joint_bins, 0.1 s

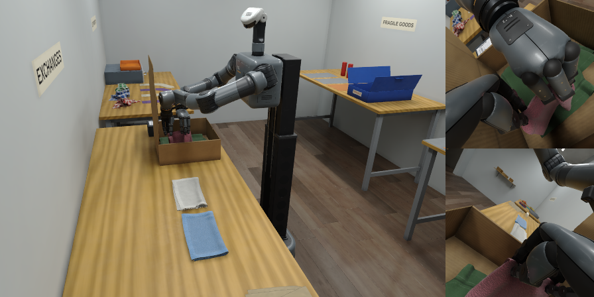R joints 8 62 -28 120 107 -55 -66, 409 -127 146, 1 35 -94, 0 94 35, 4, tips 16 31 124, 24 51 125, 6 54 128, -13 49 122. L joints 69 18 -77 83 76 -64 -12, 503 -124 146, -1 31 -95, -2 95 31, 0, tips 16 -36 124, 24 -55 126, 6 -52 125, -13 -47 121. Torso joints 762. Base. Camera 683 1683 860, -24 -88 -41, -97 25 1

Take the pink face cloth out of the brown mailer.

126 128 129 124 130 126 122 1 128 128 128 128 128 128 128 128 128 128 128 128 127 123 127 123 127 131 127 0 128 128 128 128 128 128 128 128 128 128 128 128 128 128 128 128
